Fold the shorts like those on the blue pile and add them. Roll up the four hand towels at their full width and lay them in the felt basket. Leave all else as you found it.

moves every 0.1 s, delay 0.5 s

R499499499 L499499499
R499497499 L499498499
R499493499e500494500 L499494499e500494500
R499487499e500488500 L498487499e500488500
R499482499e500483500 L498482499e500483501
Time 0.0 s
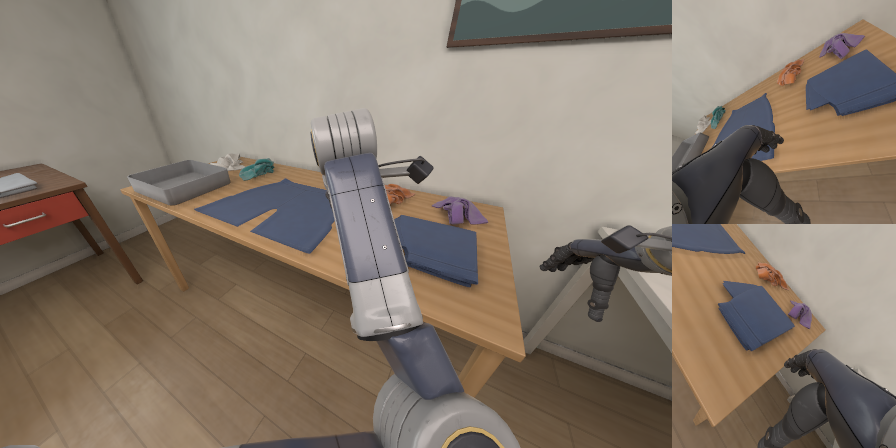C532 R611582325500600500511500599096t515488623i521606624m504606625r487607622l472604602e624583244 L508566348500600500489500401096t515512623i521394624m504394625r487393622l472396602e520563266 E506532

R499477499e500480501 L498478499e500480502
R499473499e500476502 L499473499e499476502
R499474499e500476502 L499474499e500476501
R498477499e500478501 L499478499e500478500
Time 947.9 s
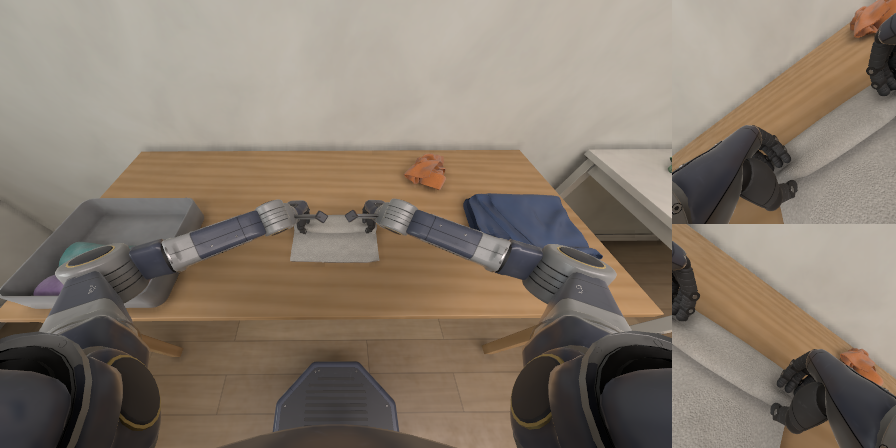C551 R525645364491599507496493600023t515528624i521565625m504566626r487566622l472568609e599590292 L474645364509599507495508400025t514473624i521434625m504432625r487434621l473432609e400590294 E500552

R500495500502500500500 L500494500502500500500
R500494500t500499500i500501500m500501500r500501500l500501500 L500494501t500501500i500499500r500499500l500499500e499495502
R501493504500500500500 L499493504500500500500m500499500
R500492508498500500500t500498500i500502500m500502500r500502500l500502500 L500492508498500500500i500498500r500498500l500498500
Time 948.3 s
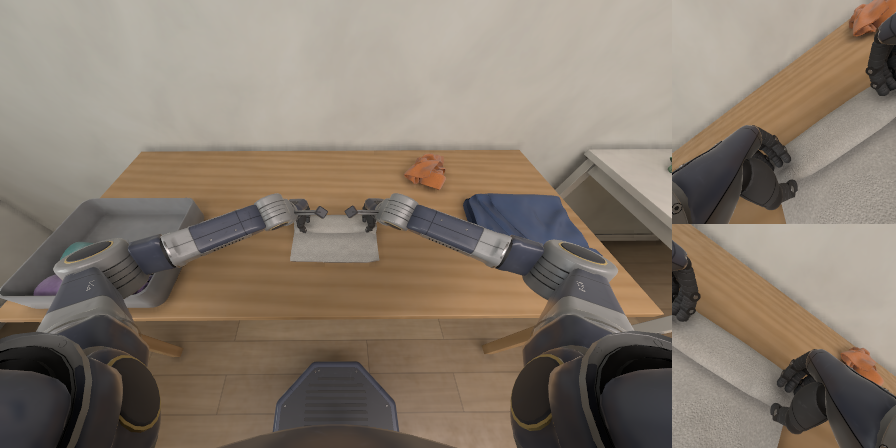C551 R525643364491599505496495600023t515528624i521566625m504566625r487567622l472569609e599589294 L474643364509599504495505400025t515473624i521434625m504432625r487434621l473432609e400588295 E500552

R500492509497500500500e496488510 L500492509498500500500
R500492508 L500492508498500500500
R500494504499499500500 L500495504
hold
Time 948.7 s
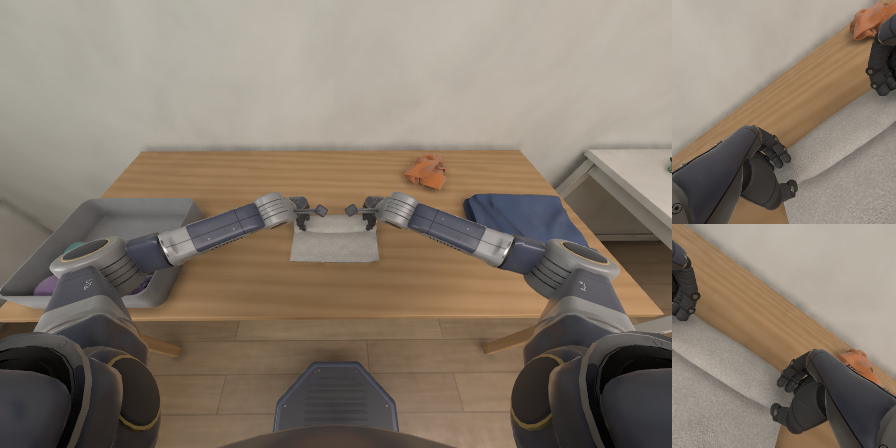C551 R525641365491599506496493600024t515527624i521566625m504567625r487567622l472569609e599588294 L474641365509599506495506400025t515473624i521434625m504433626r487433621l473431609e399587295 E500552

R500499499
hold
R500501501499500500500t500495500i500505500m500505500r500505500l500505500 L500501501499500500500t501505500i500496500m500495500r500496500l500495500
R499506508494500499500t500492500i500508500m500507500r500507500l500508500 L500506507494501501500t500508500i500493500m500492500r500492500l500492500
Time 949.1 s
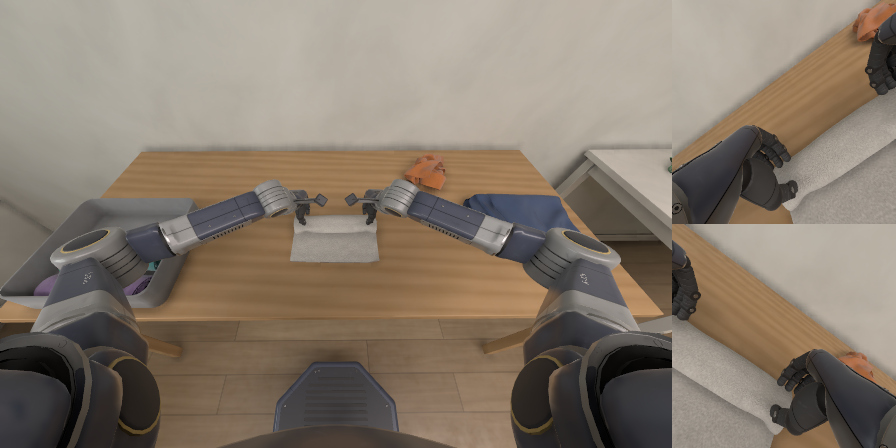C551 R525638369491600503495497600027t515526624i521568625m504568625r487569622l472570609e598584297 L474638369509600503495503400027t514474624i521432625m504432626r487431622l473430609e401584298 E500552

R499511514490499499500t500493500 L501511513490501501500
R499514517488499499500 L501513515488501500500t500504500
R499514516489499500500t501500500i500499500m501500500r500500499l500499500 L501513514489501500500t500501500i499500500m500500499r501500500l500501500
R499511509493499500500t500501500m500499500r500499500 L501512508492501500500t500499500i500501500m500501500l500501500
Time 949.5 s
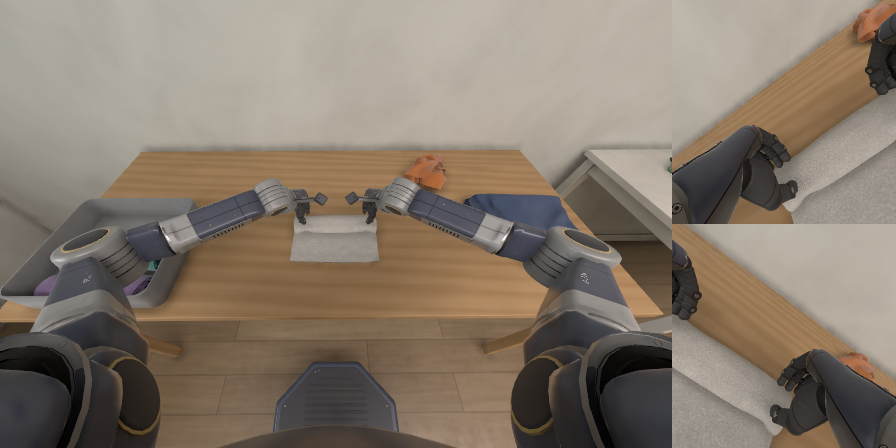C551 R525638369491600502495497600028t515526624i521568625m504568625r487569622l472571609e598584297 L474638369509600503495503400027t515474624i521432625m504432626r487431622l473430609e401584298 E500552

R500511502496500500500i500501500m500499500r500498500l500497500 L500511501495500500500t500497500i500499500r500504500l500504500e510501506
R500512499496500500500t500506500i500499500m500499500r500495500l500495500 L500512498496500501500t501493499i500501500m500501500r500506500l500505500e508501504
R500512499495500500500t500501500i499500500r500498500l500498500 L500512499496500501500t500499500r500501500l500501500e509502504
R500507499t500505500i500497500m500499500r500496500l500496500 L500508499t500501500
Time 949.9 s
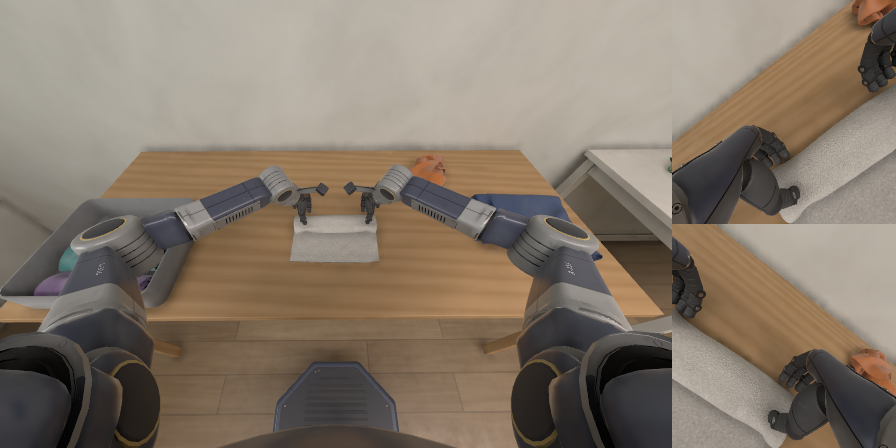C551 R525643375492599487494513599042t515518624i521576625m504575625r487576622l472578609e592582302 L474643374508599487493488401042t515481624i521425625m504425626r487424622l472422609e406582303 E500552

R500503499t501509498i500495499m500497499r500497500l500497500 Lt500503500l500497500
Rt501507499i500496500
Rt500505499m500498500r500497500l500498500 Lt500503500
Rt500503500 Lt500500501i500502500m500502500r500502500l500502500
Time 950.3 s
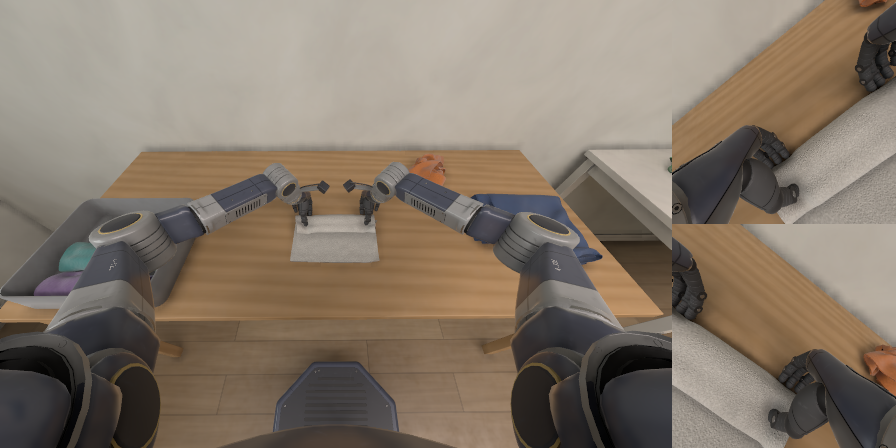C551 R525648376492597479493521598038t515521624i521575625m504574625r487572622l472574609e587583305 L475648375507597478493479403037t515478624i521426625m504426625r488428622l472427609e411582306 E500552

R500501499500500499500t500508499i500496499m500498500l501498500 Lt500497500m500501500r500505500l500505500
Rt501509498i500495499r500499500 L500502499499500500500t501490499i500505500m500502500
R501502499499500500500t501515497i500492499m500496499r500499500 Lt501483496i500508498m500504499r500504500l500504500
R501502499498500500500t501515496i500492499m500496499r500498500l500498500 L500502499499501500500t502483496i500508498r500503500l500503500
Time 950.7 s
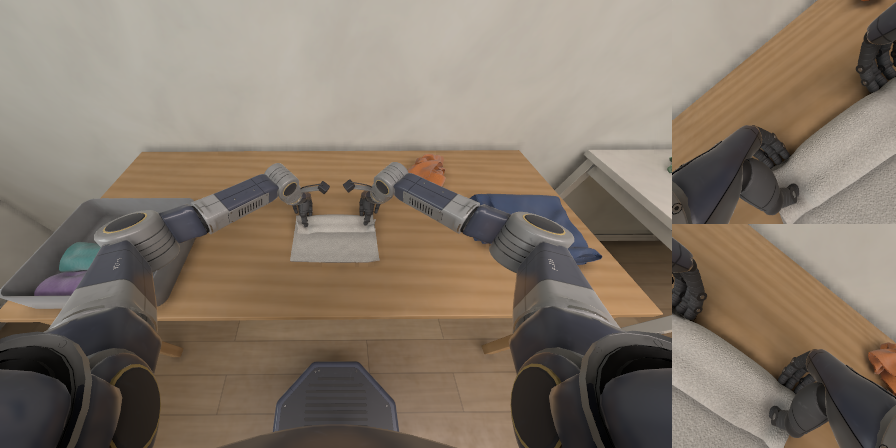C551 R524649376492597477493523597033t515523624i521572625m504571625r487569622l472571610e585584306 L475649375507597477493478403037t515479624i521427625m504427625r488426622l472424609e412583307 E500552

Rt501514497 L500502500499501500500t501485496i500507498m500505499r500503500l500503500
R500503500499500499500t501512497i500495499m500496499r500497500l500497500 L499502500498500500500r500503500l500503500
R500503500498500500500
R501502499498500500500t500511497i499495499m500496500r500497500l500498500 L500502500499500500500t500490498i500504500m500502500r500502500l500502500
R501502499498499499500t501512497l500498500 L500502500498500500500i500505500m500502500r500502500l500502500
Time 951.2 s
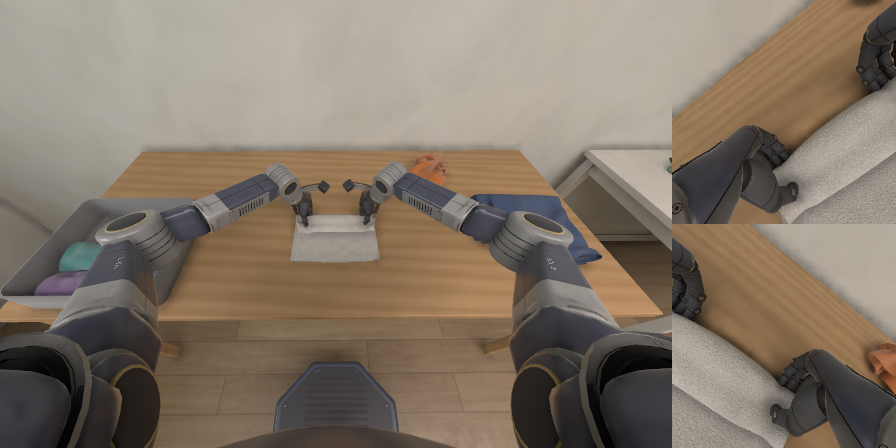C551 R524649376492597476493523597027t515527623i521568624m504569625r487567622l473569610e585584306 L475649376507597476493476403029t515474624i521431625m504429625r488431622l472429609e413583307 E500552

R501502500498499499500i500495499m500497500r500498500 L500502500498500500500m500502500
Rt501512496i500494499m500496499r500498500l500498500 Lt501489497i500506499m500503500r500503500l500502500
Rt500513496 L499502499499500501500t501488497m500504500l500503500
Rr500498500 Lr500503500
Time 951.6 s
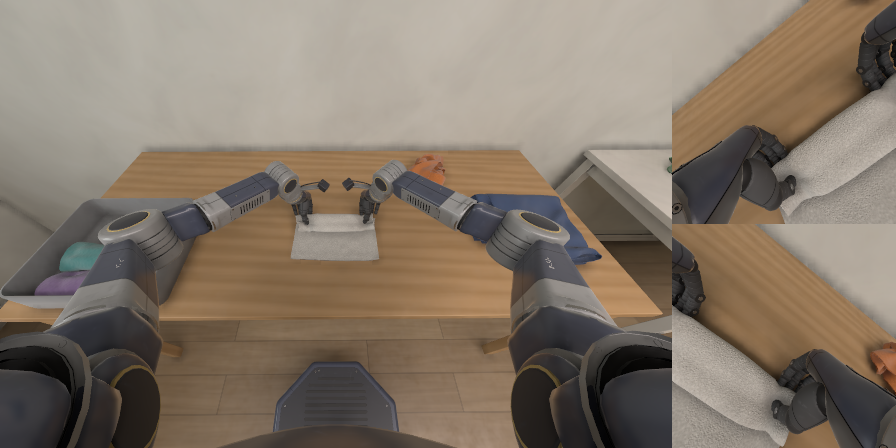C551 R524649377493596474493526596019t516532623i521564624m504566624r487565622l473566610e584584307 L475650376507596474492474404019t516468622i521435624m504433624r488434622l472432609e414583308 E500552

Ri500494499l500499500 Lt500487497i499506499
Rm500496499 Lt500487496m500503499r500502500l501502500
Rt500514496 Lm500504499r500502500
Rr500499500l500499500 Lt501486495i500507498r500503500
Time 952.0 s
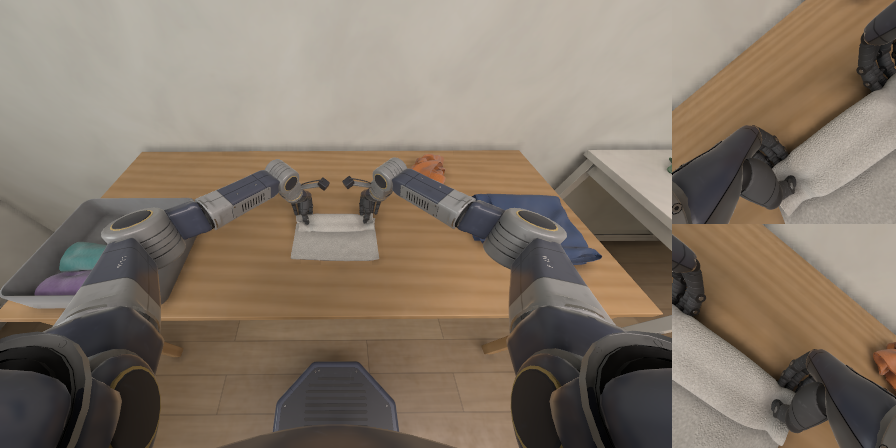C551 R524649377493595471492529595017t516532623i521563624m504565625r487562622l473564610e583583308 L475650376507595471492472404018t516468623i521437624m504434624r488436622l472434609e415583308 E500552

R501503499i499494498 Ll500501500
Ri499493498r500498500l500499500 Lt501486496
Rm500496499
hold
Lm501504499l500501500
R501500497503501500500t500515496 L499500498504499500500t501485495
R501497496508501500500l500499500e512500494 L500497496508499500500r500502499
